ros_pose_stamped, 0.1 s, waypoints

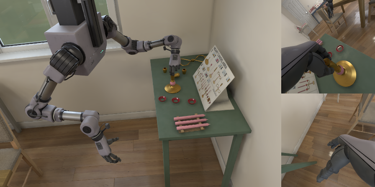R 242 -297 70, 36 55 -75, 26 -84 -48, 96, tips 15 -12 123, 26 105 124, 5 106 125, -16 106 122, -40 102 103. L 434 374 148, 0 0 -100, -6 100 0, 24, tips 15 -26 125, 22 -65 125, 5 -64 125, -12 -43 55, -28 -40 50. Base. Camera 661 -943 1033, -28 73 -62, 96 27 -10
right_pose: {position: {x: 0.2420, y: -0.2970, z: 0.0702}, orientation: {x: -0.934, y: -0.075, z: -0.214, w: 0.277}}
right_gripper: {position: 0.0960}
right_thumb: {thumb_x: 0.0150, thumb_y: -0.0121, thumb_z: 0.1231}
right_index: {index_x: 0.0259, index_y: 0.1055, index_z: 0.1244}
right_middle: {middle_x: 0.0050, middle_y: 0.1064, middle_z: 0.1253}
right_ring: {ring_x: -0.0161, ring_y: 0.1062, ring_z: 0.1217}
right_little: {little_x: -0.0397, little_y: 0.1020, little_z: 0.1032}
left_pose: {position: {x: 0.4335, y: 0.3738, z: 0.1481}, orientation: {x: -0.030, y: 1.000, z: 0.001, w: 0.001}}
left_gripper: {position: 0.0237}
left_thumb: {thumb_x: 0.0154, thumb_y: -0.0260, thumb_z: 0.1249}
left_index: {index_x: 0.0221, index_y: -0.0653, index_z: 0.1252}
left_middle: {middle_x: 0.0050, middle_y: -0.0642, middle_z: 0.1250}
left_ring: {ring_x: -0.0118, ring_y: -0.0434, ring_z: 0.0555}
left_little: {little_x: -0.0277, little_y: -0.0399, little_z: 0.0503}
base: {forward: 0.0000, left: 0.0000, turn_left: 0.000}

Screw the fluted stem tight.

right_pose: {position: {x: 0.2420, y: -0.2968, z: 0.0701}, orientation: {x: -0.935, y: -0.072, z: -0.213, w: 0.273}}
right_thumb: {thumb_x: 0.0150, thumb_y: -0.0120, thumb_z: 0.1231}
right_index: {index_x: 0.0259, index_y: 0.1054, index_z: 0.1244}
right_ring: {ring_x: -0.0161, ring_y: 0.1062, ring_z: 0.1218}
left_pose: {position: {x: 0.4338, y: 0.3748, z: 0.1481}, orientation: {x: -0.407, y: 0.913, z: 0.003, w: 0.000}}
left_gripper: {position: 0.0306}
left_thumb: {thumb_x: 0.0153, thumb_y: -0.0239, thumb_z: 0.1238}
left_index: {index_x: 0.0222, index_y: -0.0702, index_z: 0.1253}
left_middle: {middle_x: 0.0050, middle_y: -0.0684, middle_z: 0.1250}
left_ring: {ring_x: -0.0116, ring_y: -0.0435, ring_z: 0.0555}
left_little: {little_x: -0.0273, little_y: -0.0392, little_z: 0.0509}
base: {forward: -0.0002, left: 0.0004, turn_left: 0.000}
